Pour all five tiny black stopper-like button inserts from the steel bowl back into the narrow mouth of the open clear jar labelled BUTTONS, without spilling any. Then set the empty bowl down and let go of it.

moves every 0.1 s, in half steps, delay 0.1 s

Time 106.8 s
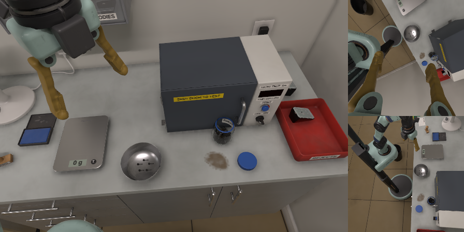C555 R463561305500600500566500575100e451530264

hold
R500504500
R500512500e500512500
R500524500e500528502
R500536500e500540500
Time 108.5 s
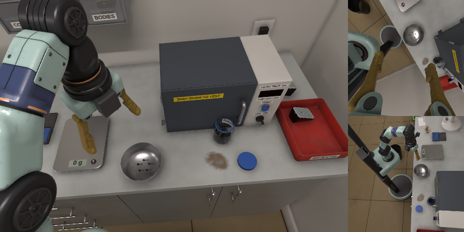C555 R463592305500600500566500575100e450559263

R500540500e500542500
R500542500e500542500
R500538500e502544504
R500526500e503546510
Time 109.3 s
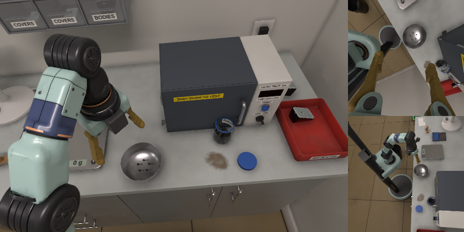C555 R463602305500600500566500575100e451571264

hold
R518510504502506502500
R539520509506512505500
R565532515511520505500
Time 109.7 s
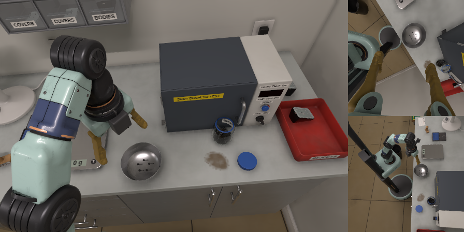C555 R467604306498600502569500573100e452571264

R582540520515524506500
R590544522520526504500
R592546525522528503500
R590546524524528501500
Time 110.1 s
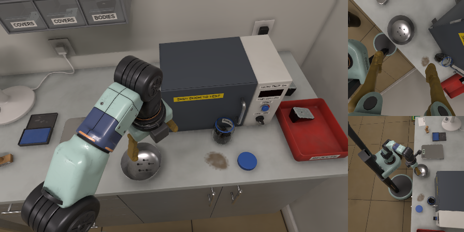C555 R482612310495599514580496560100e458572263

R586544524524526501500
R580542525524526501500
R576542525524528501497
R570542524524528501500
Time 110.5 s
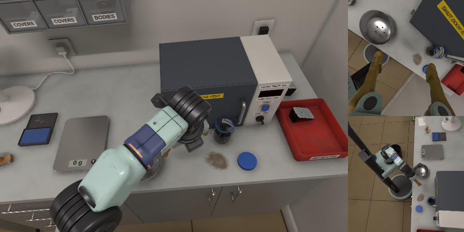C555 R500622315496595531590490542100e465575263

R564538523524528501500
R558536523524528503500
R554534522524528503496
R548534524524528505500
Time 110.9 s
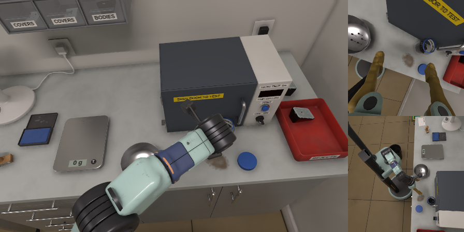C555 R514631321502587549597488519096e472578262

R544532523524528505500
R538532522523528507500
R534532522523528507500
R530530522521530506500
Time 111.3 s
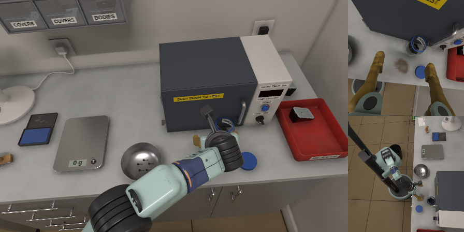C555 R522638326508578562600492497096e476581262

R526530519519530506500
R518526518517526506500
R512522516514522504497
R509516511508516503497
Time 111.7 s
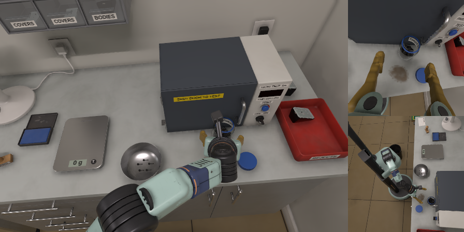C555 R526643330517571569597498477096e477583263

R505512507504512502497
R502506504502506500497
R500502502502502500500
hold
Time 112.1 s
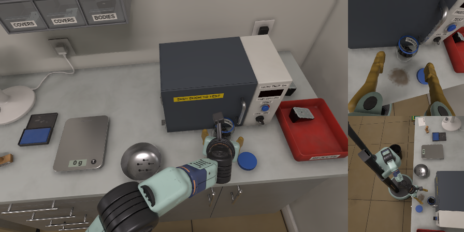C555 R527645331520569569596500472093e477583264

hold
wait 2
R503516508500498500500
R508532517502496498500
R513542526506490499500
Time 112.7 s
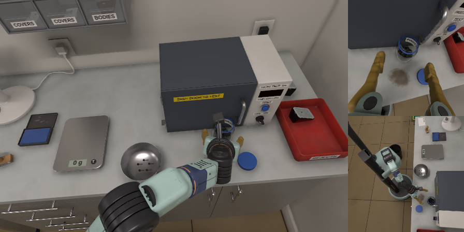C555 R527646331520569569596500473093e478584265

R514546532508484497500
R514546538510482497500
R513540542510482497500
R510532537
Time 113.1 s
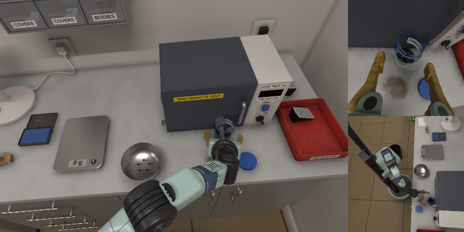C555 R530657339512565575599500484093e486599270

R507524531502496498500
R505514527
R504508519
R503504510
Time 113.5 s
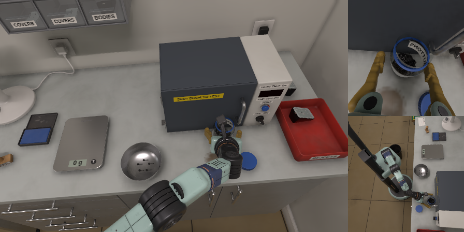C555 R531661345509564577599500488093e487606272

hold
hold
R500498500502500500486
hold
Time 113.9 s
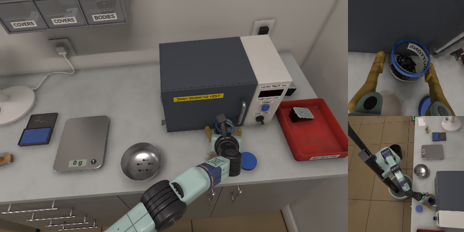C555 R532662347510563577599500488093e487608273

hold
hold
hold
hold
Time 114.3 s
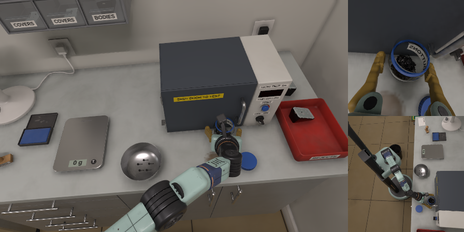C555 R532662347510563577599500488079e487608273

R500500500500500500487
hold
hold
hold
